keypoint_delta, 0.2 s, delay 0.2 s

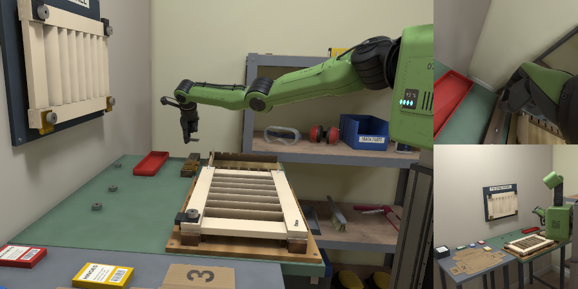R -106 287 1284, 2 100 0, 11 0 99, 18, tips 15 23 124, 15 69 126, 6 45 63, -10 42 56. Base. Camera 364, 1 23 97, 100 -4 0

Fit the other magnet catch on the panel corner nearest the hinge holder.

R500461500501500515498500485t501518496i502483495m500500500r500500500 B500500500
